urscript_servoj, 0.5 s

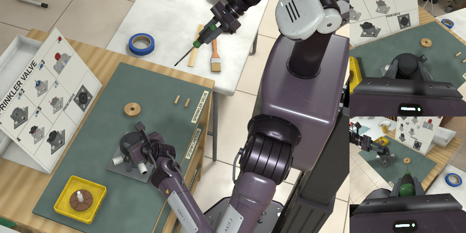R joints 120 124 -119 127 -58 17 -127, 384 -340 272, 54 55 -64, 71 -70 -1, 29. L joints 5 38 -39 113 -17 -38 -138, 491 56 116, 64 -43 -64, -56 -83 0, 51. Torso joints 818. Base. Camera 91 801 1434, 19 -55 -81, -94 -35 1
servoj([2.0937, 2.1679, -2.0722, 2.2132, -1.0157, 0.2930, -2.2149]) # right
rq_move(188) # right
servoj([0.0824, 0.6649, -0.6791, 1.9716, -0.2968, -0.6690, -2.4170]) # left
rq_move(138) # left
set_torso([0.818])
set_base([0.000, 0.000, 0.0000])

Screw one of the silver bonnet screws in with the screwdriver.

servoj([2.0944, 1.9932, -2.0928, 2.2419, -0.9920, 0.2622, -2.2287]) # right
rq_move(254) # right
servoj([0.0676, 0.6906, -0.6627, 2.0104, -0.3139, -0.6789, -2.3925]) # left
rq_move(80) # left
set_base([0.000, 0.000, 0.0001])
